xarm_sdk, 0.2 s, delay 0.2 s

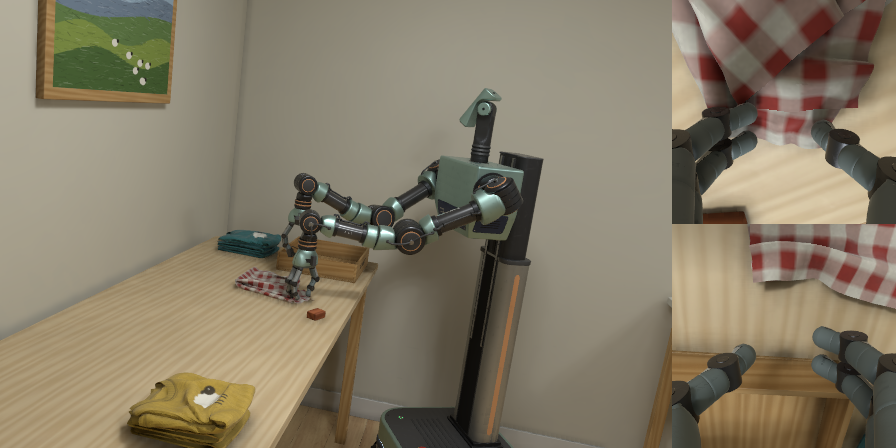R 634 -132 108, 1 -1 -100, 95 -31 2, 41, tips 0 -30 145, 12 29 147, -12 28 147. L 657 122 27, 0 0 -100, -86 -51 -1, 40, tips 0 29 145, 12 -28 147, -12 -28 147. Base. Camera 1087 2003 646, -26 -95 -19, -96 24 12
right.set_servo_cartesian([633.9, -132.2, 108.3, 179.1, 0.0, 71.9])
right.set_gripper_position(279)
right.move_thumb(0.0, -29.8, 145.5)
right.move_index(11.5, 29.0, 147.2)
right.move_middle(-11.5, 28.5, 146.8)
left.set_servo_cartesian([657.0, 122.4, 26.6, -179.6, 0.1, -59.3])
left.set_gripper_position(267)
left.move_thumb(0.0, 29.1, 145.4)
left.move_index(11.5, -27.5, 146.7)
left.move_middle(-11.5, -27.7, 146.5)
base.move(0.0, 0.0, 0.0)

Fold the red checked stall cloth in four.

right.set_servo_cartesian([633.9, -132.1, 108.1, 179.1, 0.0, 71.9])
right.set_gripper_position(280)
right.move_index(11.5, 28.9, 147.2)
right.move_middle(-11.5, 28.7, 146.8)
left.set_servo_cartesian([656.7, 122.1, 25.1, -179.7, 0.1, -59.3])
left.set_gripper_position(266)
left.move_index(11.5, -27.5, 146.6)
left.move_middle(-11.5, -27.9, 146.5)
base.move(0.1, 0.1, 0.0)
